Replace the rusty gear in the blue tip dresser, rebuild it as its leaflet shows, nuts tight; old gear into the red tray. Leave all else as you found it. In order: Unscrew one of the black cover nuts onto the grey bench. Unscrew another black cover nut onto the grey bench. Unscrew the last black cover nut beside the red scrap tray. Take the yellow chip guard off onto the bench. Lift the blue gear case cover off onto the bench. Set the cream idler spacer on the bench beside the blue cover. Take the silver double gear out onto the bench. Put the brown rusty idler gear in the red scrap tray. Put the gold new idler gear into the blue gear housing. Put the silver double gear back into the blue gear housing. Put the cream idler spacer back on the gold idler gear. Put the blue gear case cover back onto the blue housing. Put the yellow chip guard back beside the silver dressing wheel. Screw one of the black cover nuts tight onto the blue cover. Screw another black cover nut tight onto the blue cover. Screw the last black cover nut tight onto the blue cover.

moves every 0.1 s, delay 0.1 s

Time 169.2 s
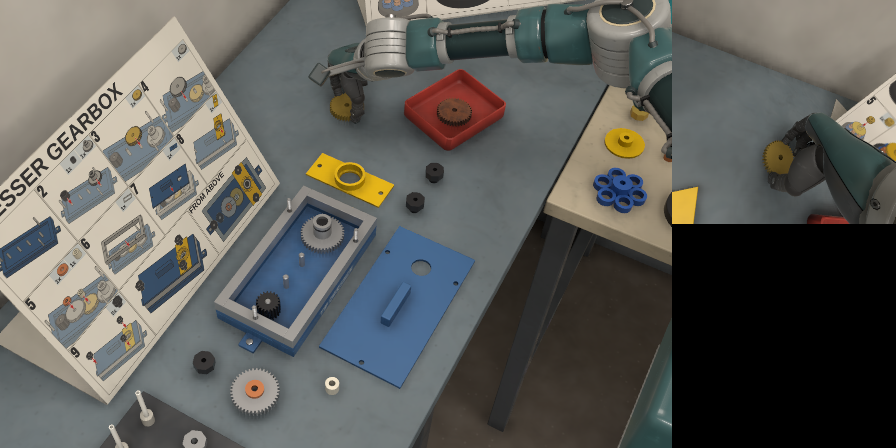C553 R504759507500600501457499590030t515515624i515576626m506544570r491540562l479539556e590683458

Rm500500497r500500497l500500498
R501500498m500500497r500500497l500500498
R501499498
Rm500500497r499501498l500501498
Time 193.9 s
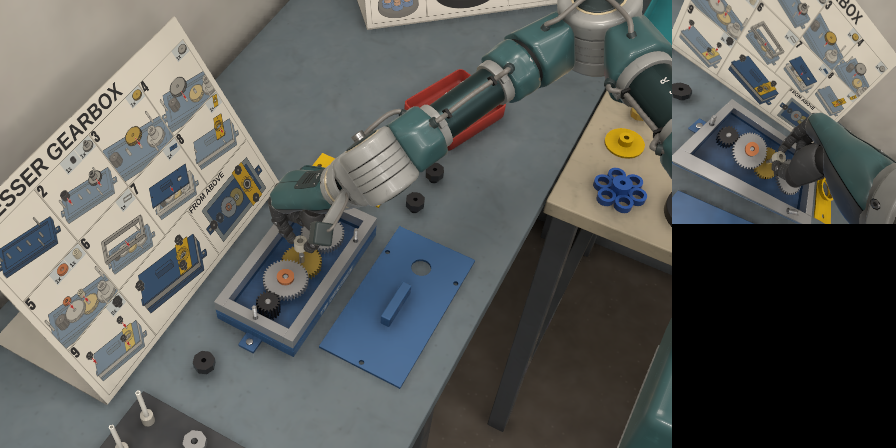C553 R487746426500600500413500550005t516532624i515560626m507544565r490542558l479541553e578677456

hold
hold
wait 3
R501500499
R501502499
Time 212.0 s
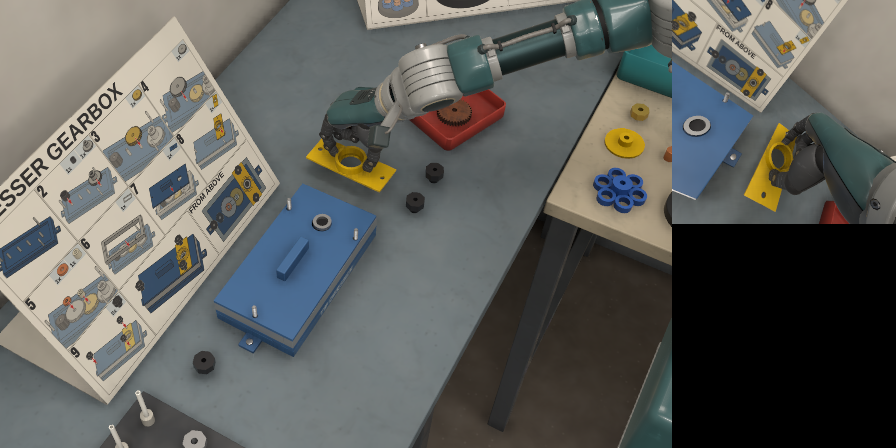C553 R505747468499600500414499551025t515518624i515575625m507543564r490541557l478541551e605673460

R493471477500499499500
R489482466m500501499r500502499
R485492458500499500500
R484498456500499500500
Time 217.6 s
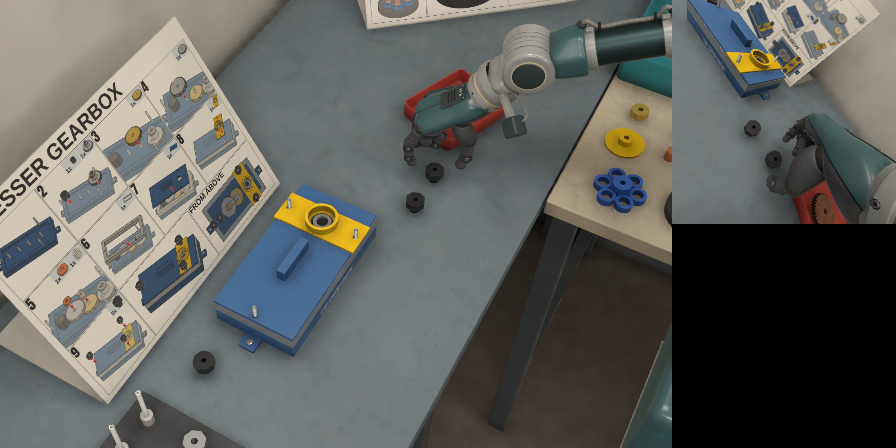C553 R537752468500600500400500509037t515510625i515582625m507543574r490540566l478539560e636674453

R500504498500497500500t500505500i500495500
R501509498500495500500t500511500i500490500
R501512498t500504500i500496500m500500499
R501512498500499500500i500499500m499500500
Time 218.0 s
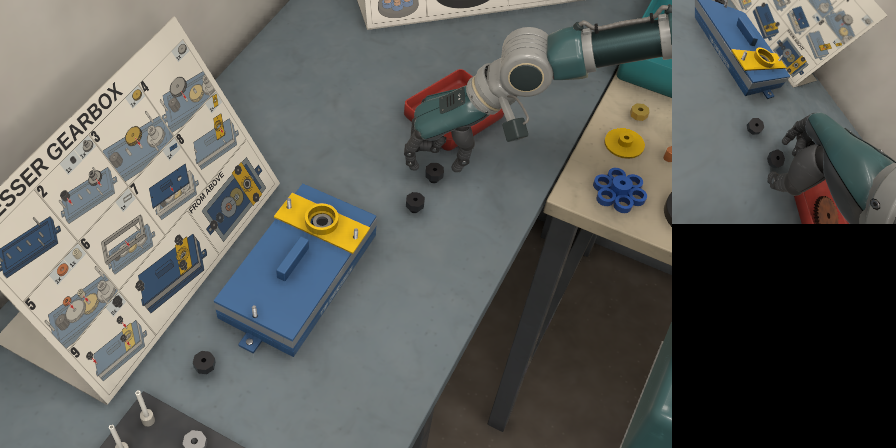C553 R537754468500600500400500505027t515517625i515576626m507543574r490540566l478539560e635674454

R501508498t500502500i500497500
hold
Rt500505500
Rt500506499i500494499m501500499r500500499
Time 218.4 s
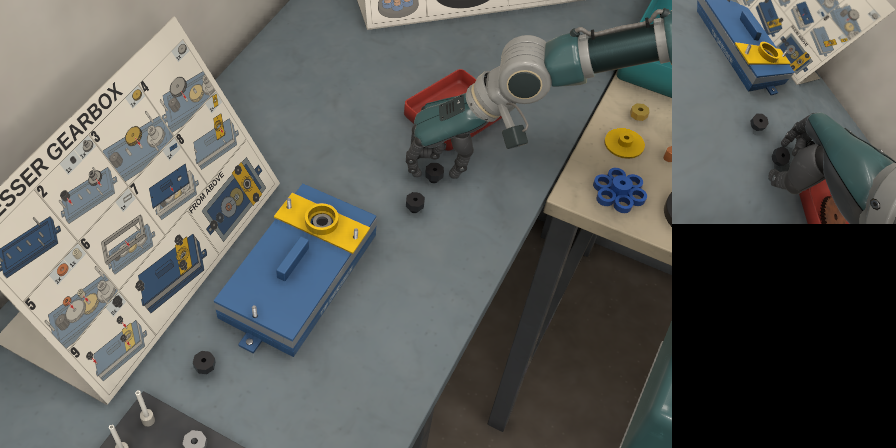C553 R537757468500600500400500504024t515519625i515573626m506543574r490540566l478539560e634675454

Rt500502500i500499500m501500500r500500499
Rr500501500
Rr500500501
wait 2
R499498498t500506500i500495500
R498497499
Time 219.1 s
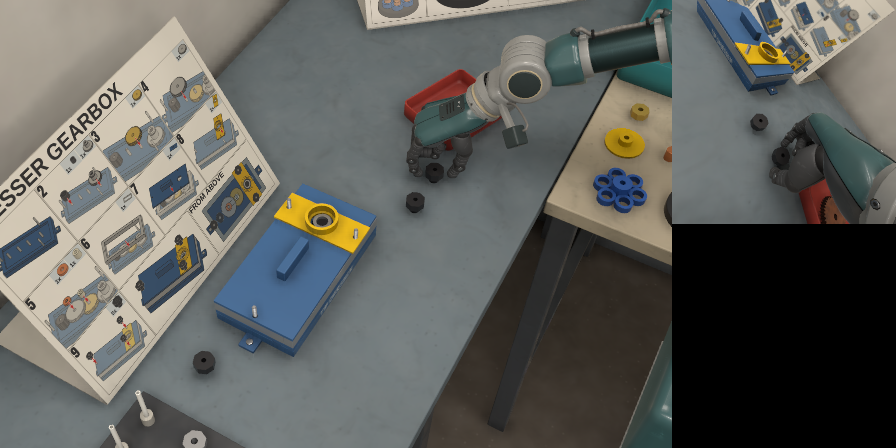C553 R537757468500600500400500504021t515521625i515572626m507543574r490540566l478539560e634675454

Rt500506500i500494500
Rt500505500i500494500
Rt500502500i500494500
Rt500504499i500496499r500500499
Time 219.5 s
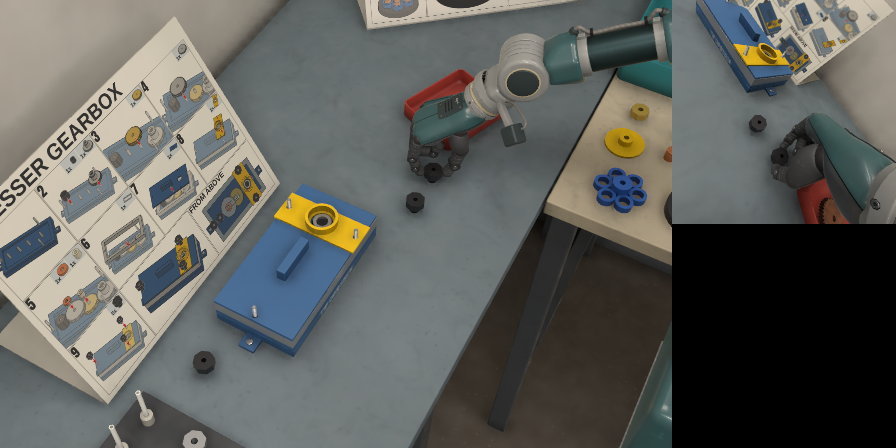C553 R536757469500600500400500504013t515527625i515567626m507543574r490540566l478539560e634675454

Rt500510497i501490497m500500498r500500497l501501498
Rt501517495i502485495m500500497
Rt502518494i503483494m500500497r500500497l501500497
Rt502519494i503482494m500500497r500500497l501500497
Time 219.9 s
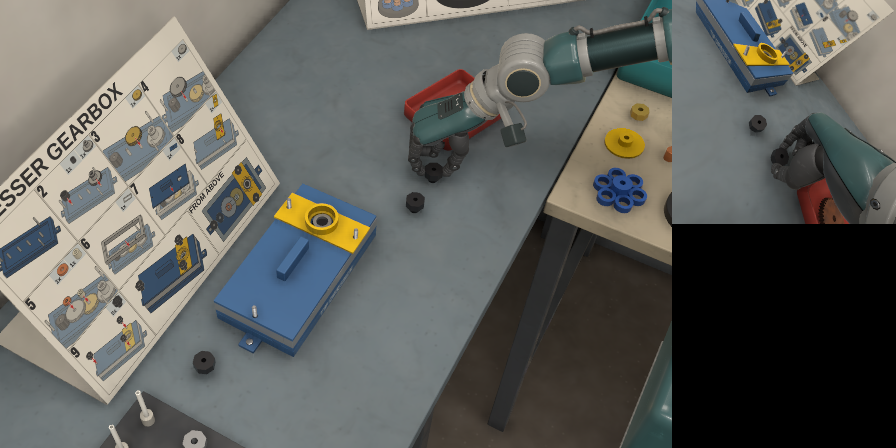C553 R536757469500600500400500504011t515528624i515565626m507543572r490540564l479540558e634675454

Rm500500497r500500497
Rt501518495m500500497r500500497l500500498
Rm500500497r500500497l500500498
hold
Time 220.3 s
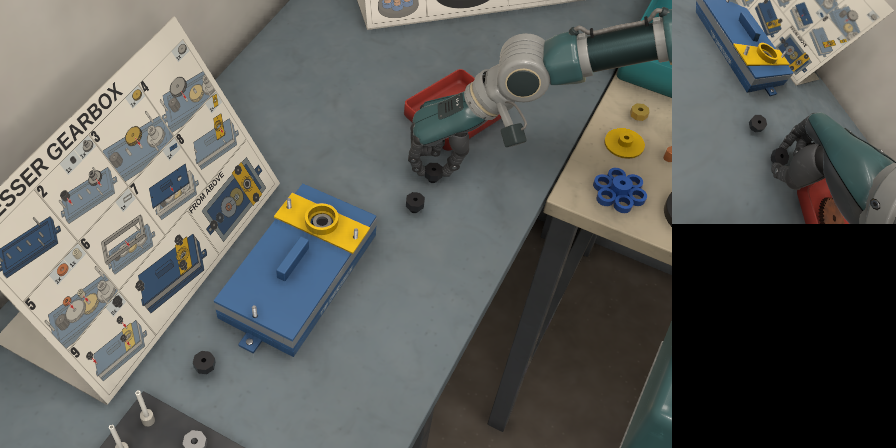C553 R536757469500600500400500504010t515529624i515565625m507543569r490540561l479540555e634675454

Rm500500497r500501497l500501498
R500498498
R500494498m500500497l500501498
R499488498500499500500
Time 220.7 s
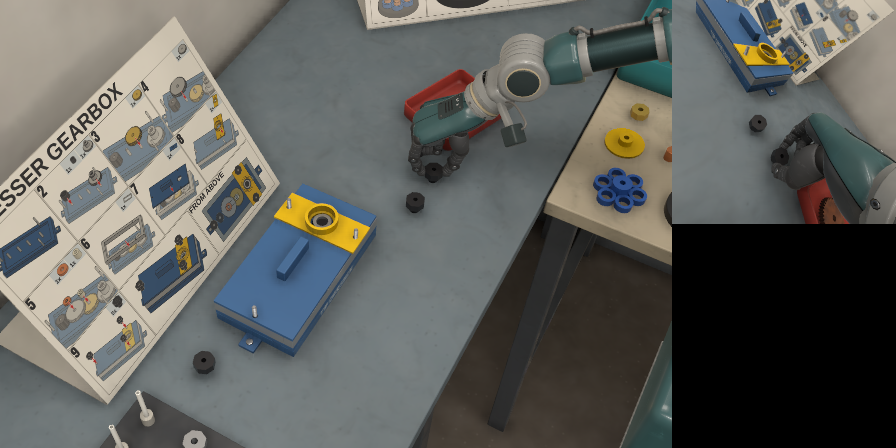C553 R536757469500600500400500504010t515528624i515565625m507543565r490541558l479540553e634675454

R495476495500494500500m500501498r499501499l500501499
R487467492500488500500
R474470487500476500500
R463479482500465499500t502518495m500501500r500502499
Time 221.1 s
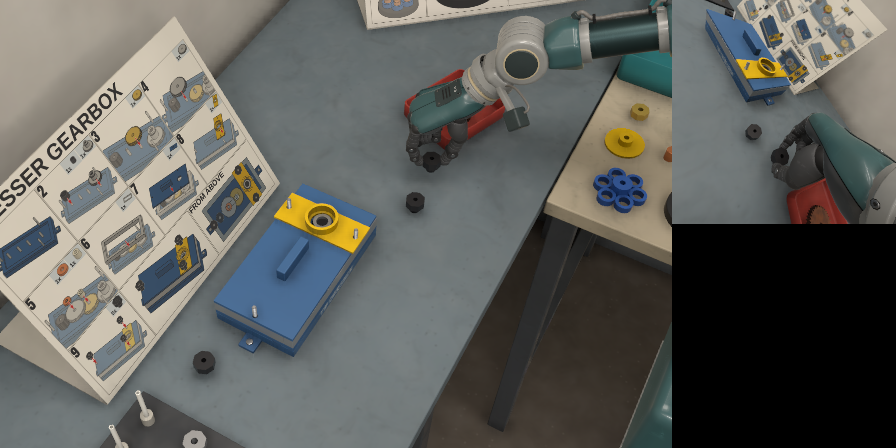C553 R534748467500600500400500496011t515528624i515565625m507544563r490541556l478541551e634674454

R455485479500459499500
R452486478500456500500
R451486477500455501500
R452487476500455501500
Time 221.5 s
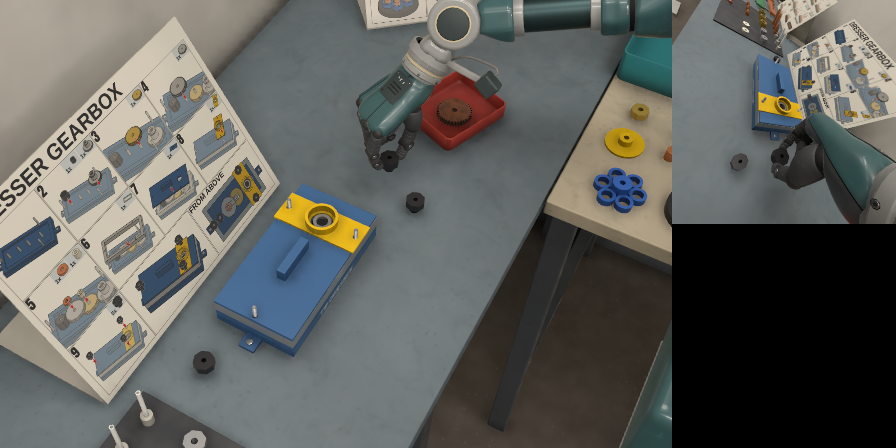C553 R516741460501600500418501442011t515529624i515565625m507545563r490543556l478542551e611674460

R453488477500455501500
R454488478500456500500
R459489480500461500500
R465493483500467500500e426489464
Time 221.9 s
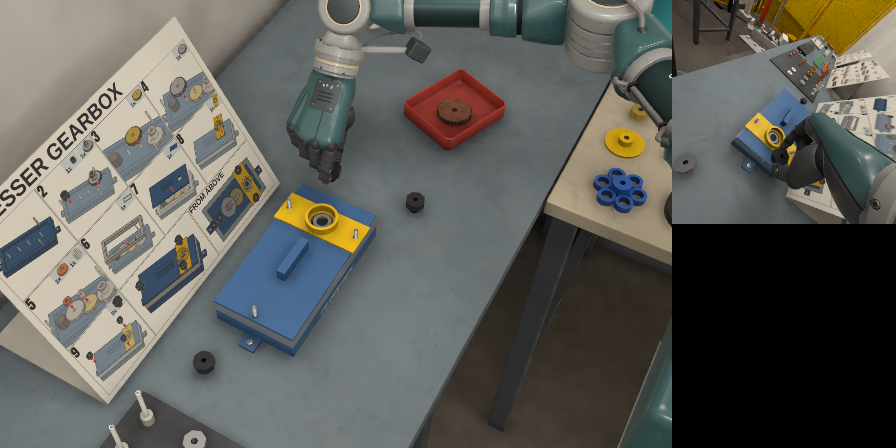C553 R495736451500600500471500404011t515529624i515565625m507545563r490543556l478542551e576676455

R476500488501475500500
R483503492501483501500
R493506495500492500500
R499503498
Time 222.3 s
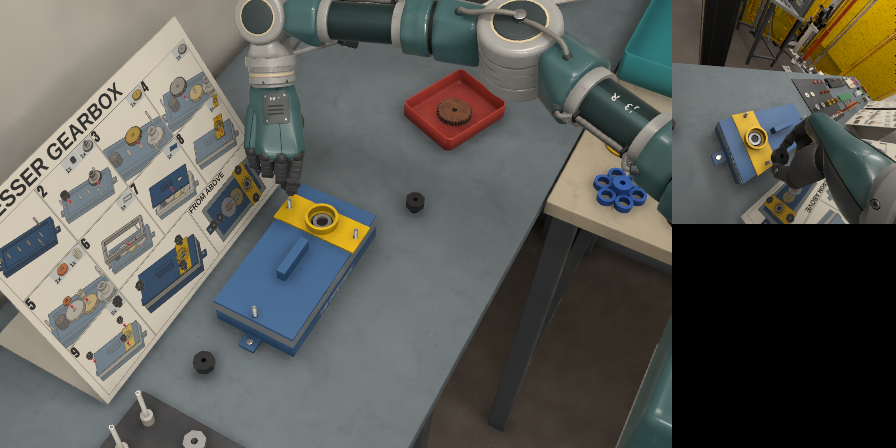C553 R483735446500600500510500400011t515529624i515565625m507545563r490543556l478542551e551675442

R502500499501500500500
hold
hold
hold
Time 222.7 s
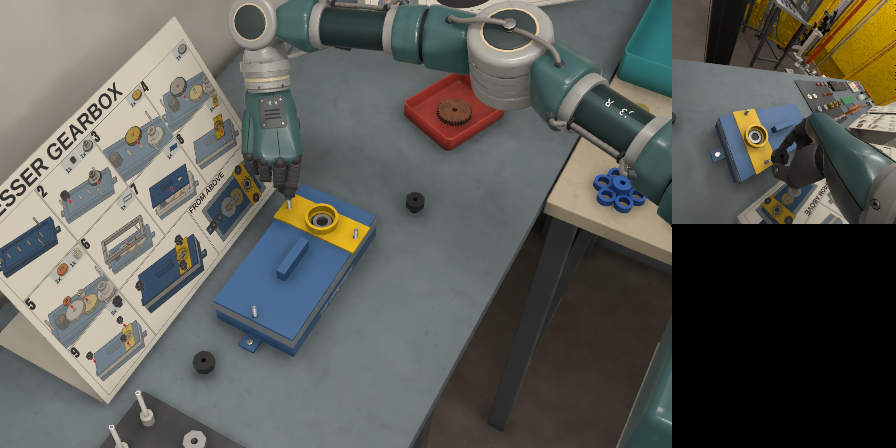C553 R482736446500600500512500401011t515529624i515565625m507545563r490543556l478542551e550675441

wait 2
R501501499
R501504499
R501505498
R502505498
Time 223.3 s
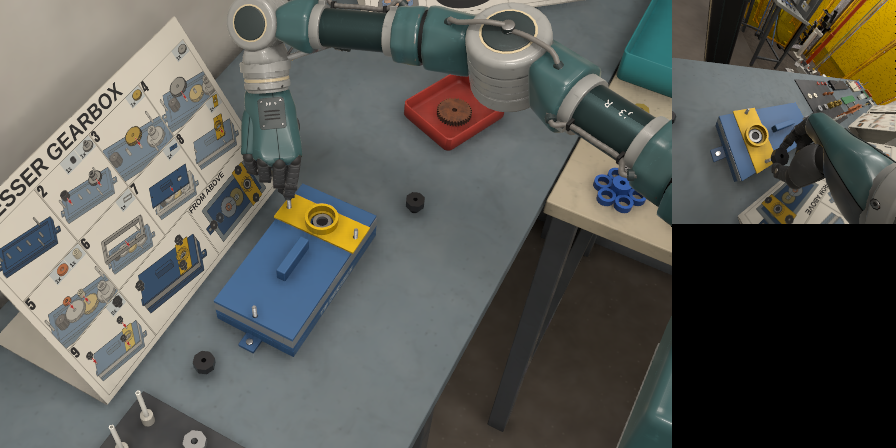C553 R482737446500600500512500401011t515529624i515565625m507545563r490543556l478542551e549676441

R502505499
R502505499
R501505498
R501504498
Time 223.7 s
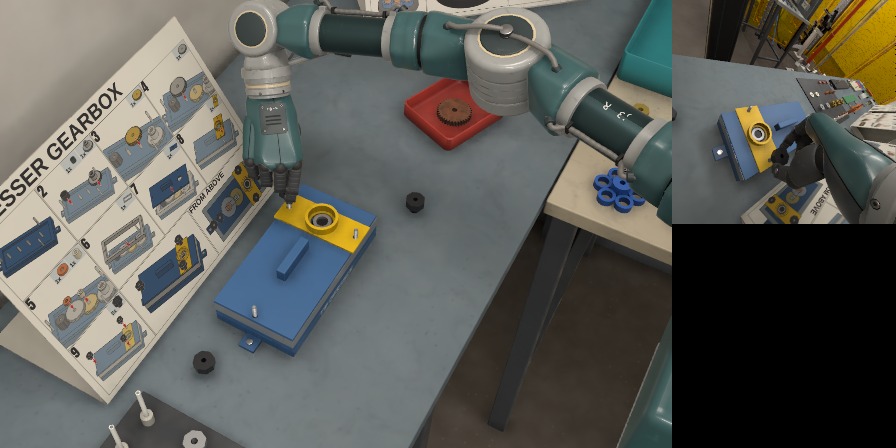C553 R482740446500600500512500401011t515529624i515565625m507545563r490543556l478542551e549677440

R501504498500500500500
R501505498
R501505498
R501505498
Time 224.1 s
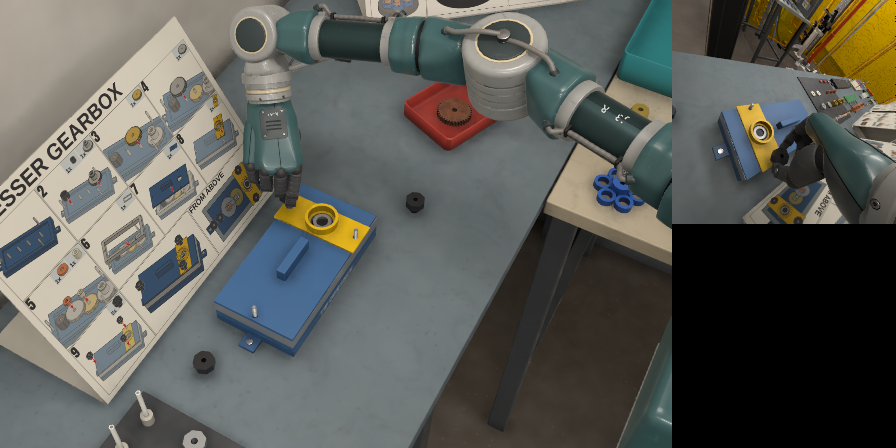C553 R482742446500600500512500401011t515529624i515565625m507545563r490543556l478542551e549679440

R501504498
hold
hold
R501500499500511500500
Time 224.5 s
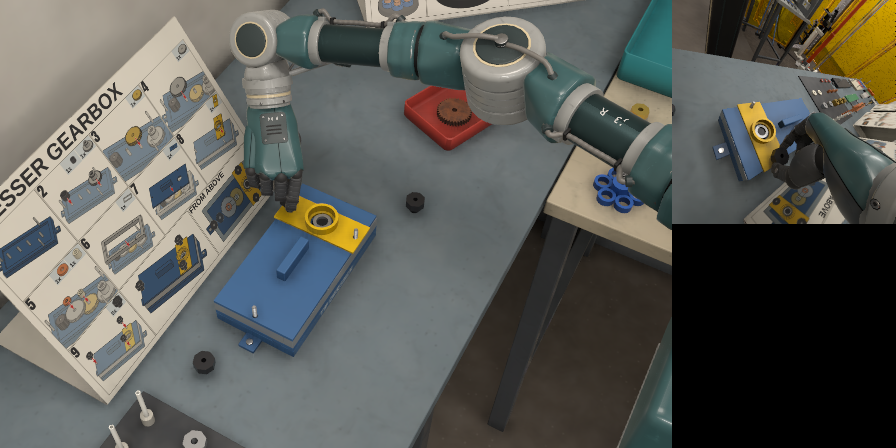C553 R482744446500600500512500401011t515529624i515565625m507545563r490543556l478542551e548680439

R501500499500524500500
R501500499500538500500e542493529
R501500498501549500500
R501500498501554500500
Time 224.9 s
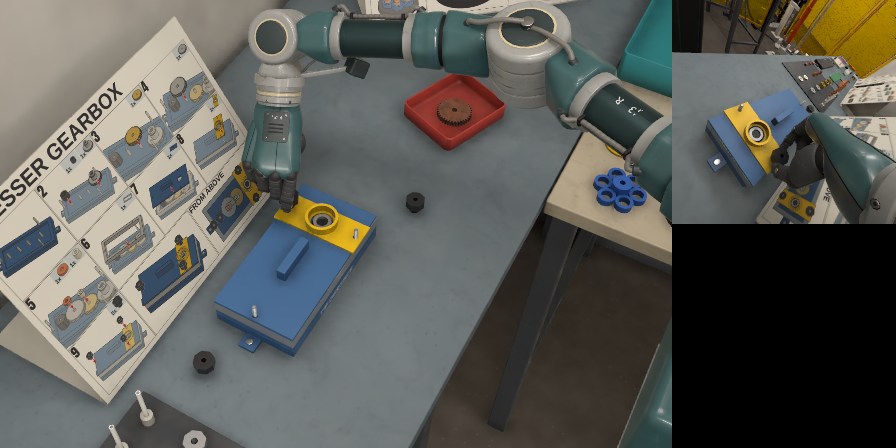C553 R482744446500600500480500402011t515529624i515565625m507545563r490543556l478542551e559678447

R501500498500554500500
R500500498499548501500
R500500498500541501500e520471505
R500500498501536500500
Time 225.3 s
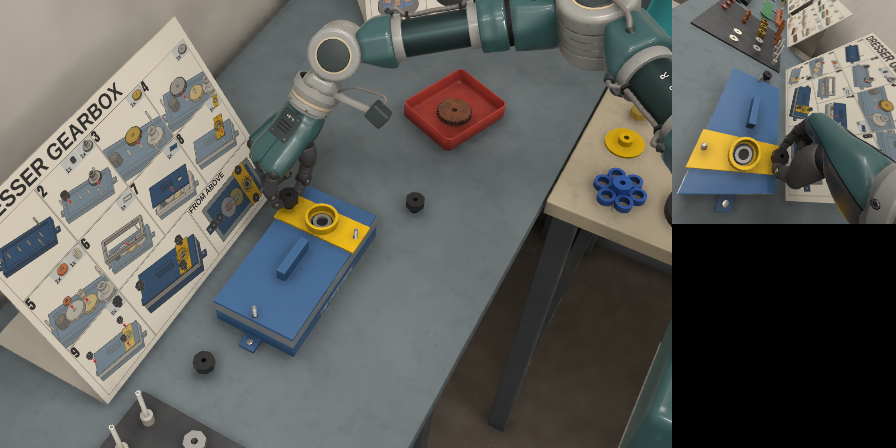C553 R482744446501600500418501442011t515528624i515564625m507545563r490543556l478542551e578673456

R500500497501530500500
R500500497500525500500e493470493
R500501498500522500500
R500501498500521500500
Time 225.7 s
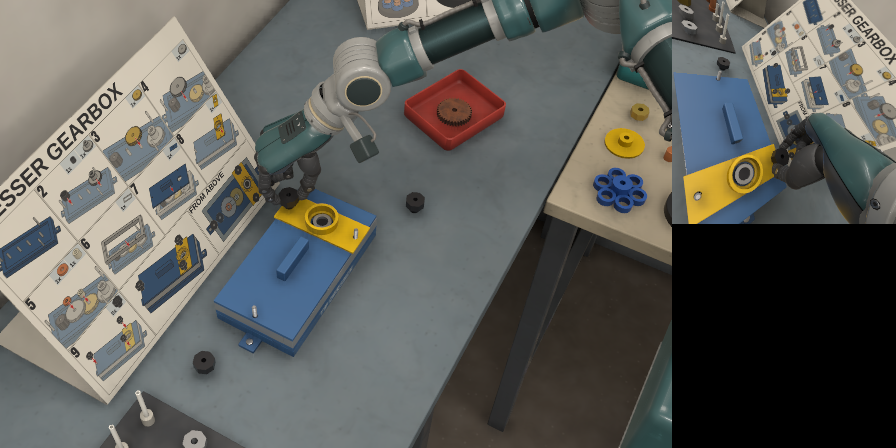C553 R482744446500600500401500484011t514528624i515564625m507545563r490543556l478542551e579658455

R500500498500521500500e486476488
R500501498500523500500t504519495i502484495e494494496
R500501498500526500500e501512504
R500500499500528500500e504522508
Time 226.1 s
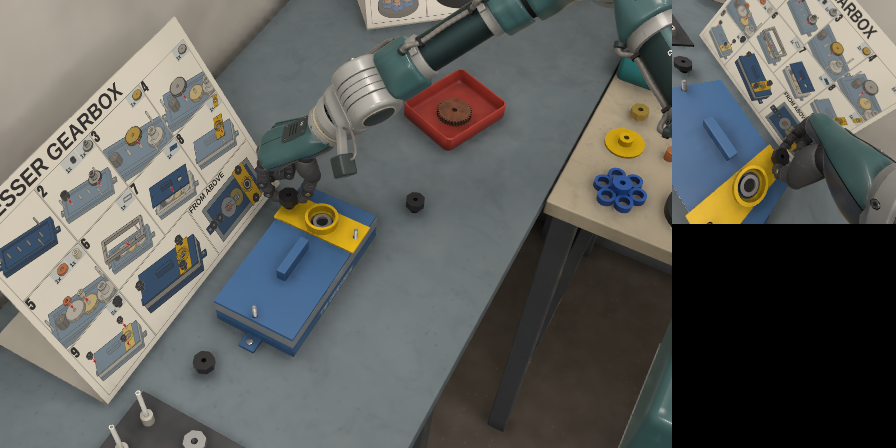C553 R483744445500600500401500515011t513528624i515564625m507545563r490543556l478542551e574648451

R499500499501529500500e501526507
R499500499501537500500e491529503
R500500498500548500500
R499500498500554500500
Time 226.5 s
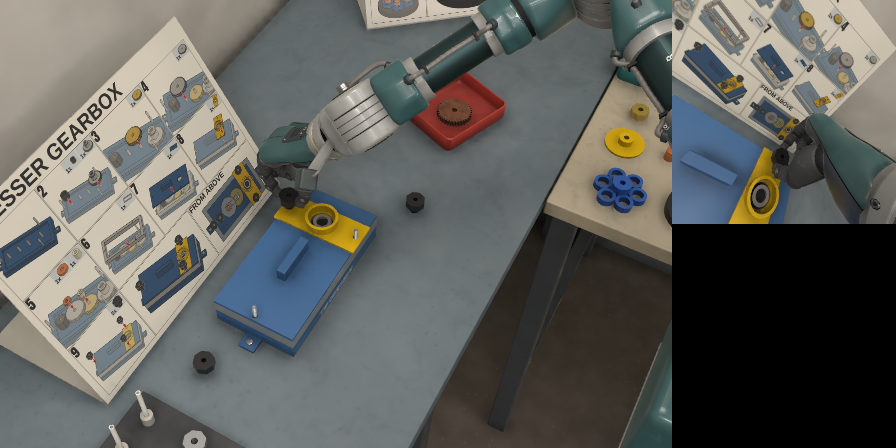C553 R482744445500600500418500557011t514528625i515564625m507545563r490543556l478542551e574658453

R499500498500555499500e459507481
R500500498500555499500
R500500498500555499500t506519494e459513476
R500501498500556499500
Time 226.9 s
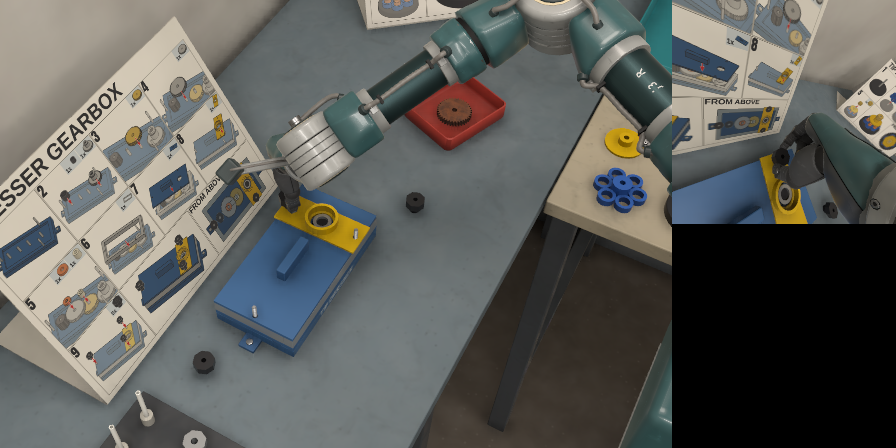C553 R482744446499600499482501598011t513528625i515565625m507545563r490543556l478542551e559662447

R500501497500556499500e463515472
R500501497499555499500
R500501497499553499500e471519473
R501501497499537498500
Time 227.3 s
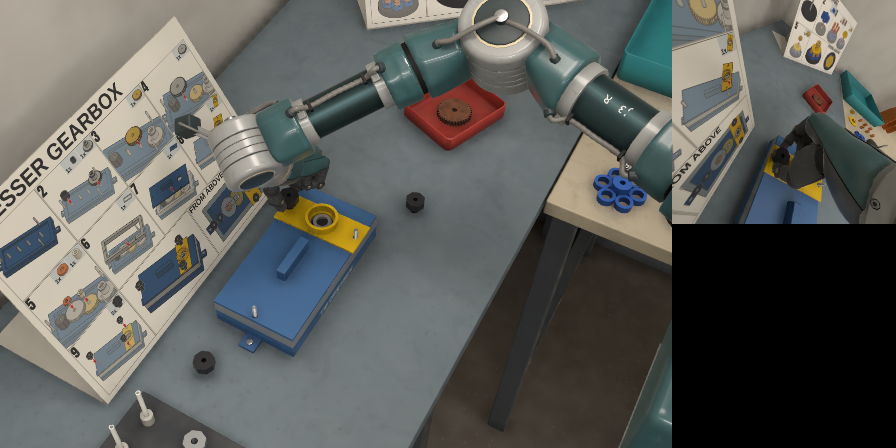C553 R482744446499600500559500581011t514530624i515566625m507545563r490543556l478542551e545668436

R501501497499516499500
Rt505516495
hold
R500499499500500500500
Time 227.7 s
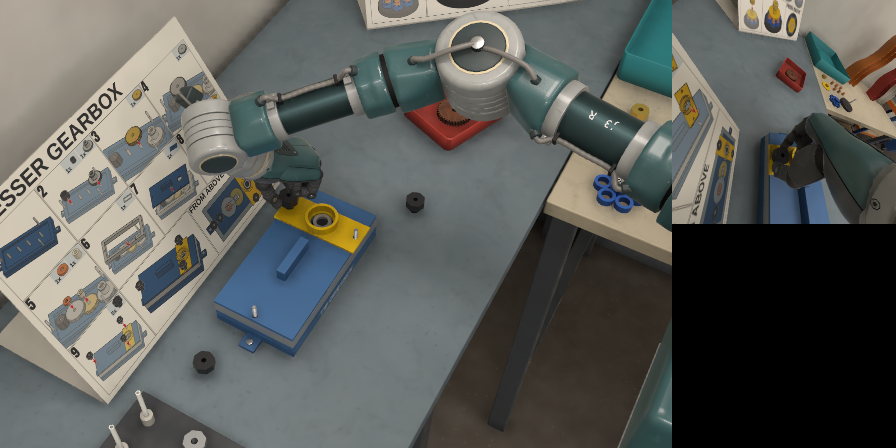C553 R482744446499600501582500557010t516530624i515566626m507545563r490543556l478542551e540671432

hold
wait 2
Rt503515496
R501500498499498500500t501507498i501491498
R501501498498496499500t501500500i500501500
